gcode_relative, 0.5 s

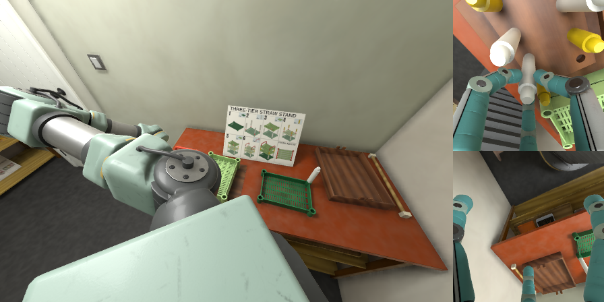R 430 -139 321, 0 0 -100, 0 100 0, 142, tips 0 -82 147, 71 41 147, -71 41 147. L -27 561 105, 0 0 -100, 61 79 0, 18, tips 0 16 147, 15 -9 147, -15 -9 147. Base. Head 67 46. Camera 54 76 699, 27 65 -71, 92 -38 0

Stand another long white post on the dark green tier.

T2 G91 G1 X0.4 Y0.0 Z17.7 A0.0 B0.0 C0.0 S1.7
T2 M100 (thumb) 0.0 -10.5 -6.3
T2 M100 (index) -11.7 7.8 -10.8
T2 M100 (middle) 12.3 7.0 -10.1
